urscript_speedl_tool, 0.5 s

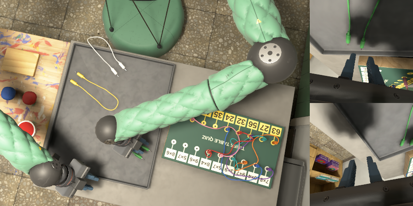R -222 1024 -149, 46 85 -27, 52 0 86, 26. L -49 1067 -27, 45 85 -27, 52 0 85, 26. Base. Camera 1137, 0 99 13, 100 0 0

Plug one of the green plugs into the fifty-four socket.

speedl(in_tool([0.000, 0.000, 0.000, 0.00, 0.00, 0.00]), a=5) # right
rq_move(196) # right
speedl(in_tool([0.005, -0.005, 0.032, -0.06, 0.00, -0.08]), a=5) # left
rq_move(194) # left
set_base([0.000, 0.000, 0.000])
